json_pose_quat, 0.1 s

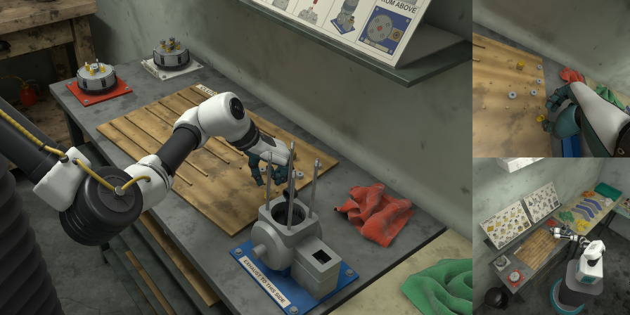R 400 -573 66, 0 1 -100, 57 -82 0, 22, tips 15 28 125, 24 65 125, 7 66 125, -10 40 66, -21 39 60. Base. Camera -385 -809 759, 73 29 -61, 37 -93 0
{"arm": {"position": [0.400, -0.573, 0.066], "rotation": [0.003, -0.954, -0.299, -0.001], "gripper": 0.022, "thumb": [0.015, 0.028, 0.125], "index": [0.024, 0.065, 0.125], "middle": [0.007, 0.066, 0.125], "ring": [-0.010, 0.040, 0.066], "little": [-0.021, 0.039, 0.060]}, "base": [0.000, 0.000, 0.000]}

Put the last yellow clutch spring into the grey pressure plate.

{"arm": {"position": [0.400, -0.573, 0.062], "thumb": [0.015, 0.028, 0.124], "index": [0.023, 0.065, 0.125], "middle": [0.006, 0.066, 0.125]}}
